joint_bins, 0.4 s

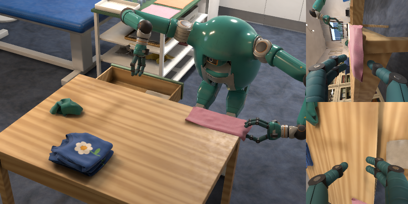R joints 122 97 -67 117 -89 83 51, 549 -301 901, 43 1 -90, -91 1 -43, 40, tips 0 -29 145, 12 28 147, -12 28 147. L joints 82 86 -72 69 7 73 63, 581 314 779, 21 -96 -17, 0 17 -98, 45, tips 0 32 146, 12 -31 147, -12 -30 147. Torso joints 272. Base. Camera 2227 611 1978, -75 -36 -55, -45 89 2

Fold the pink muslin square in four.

128 128 128 128 128 128 128 81 128 128 128 128 128 128 128 128 128 129 129 129 136 127 121 129 73 128 123 127 128 132 127 128 132 127 128 128 128 128
